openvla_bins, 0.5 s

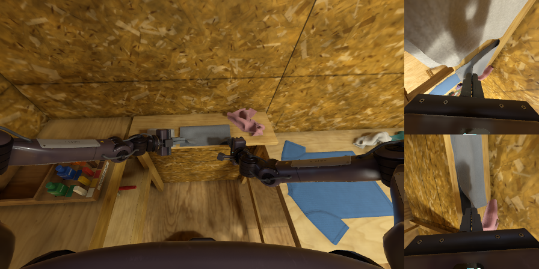R 133 34 752, -16 -37 92, 0 -93 -37, 2. L -95 26 745, 73 -7 68, 0 -99 -10, 2. Base. Head 0 52. Camera 1636, 0 -62 -79

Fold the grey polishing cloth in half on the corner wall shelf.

128 128 128 129 128 128 39 128 128 128 128 128 128 32 128 128 128 128 128
